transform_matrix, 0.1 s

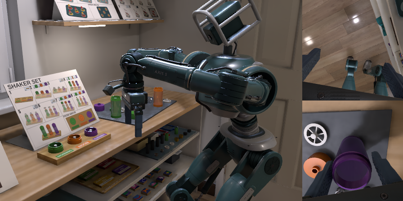R 226 -765 93, 0 0 -100, -58 -82 0, 66. L 502 212 199, 0 0 -100, 0 -100 0, 110. Base. Camera 752 1104 558, -32 -91 -28, -95 33 1
right matrix: 0.816 -0.578 -0.003 0.226 -0.578 -0.816 0.002 -0.765 -0.004 0.000 -1.000 0.093; gripper: 0.066
left matrix: 1.000 0.000 0.000 0.502 0.000 -1.000 0.000 0.212 0.000 0.000 -1.000 0.199; gripper: 0.110
base: 0.000 0.000 0.000

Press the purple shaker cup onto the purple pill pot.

right matrix: 0.816 -0.578 -0.003 0.227 -0.578 -0.816 0.002 -0.764 -0.004 0.000 -1.000 0.092; gripper: 0.026
left matrix: 1.000 0.001 0.000 0.502 0.001 -1.000 0.000 0.212 0.000 0.000 -1.000 0.199
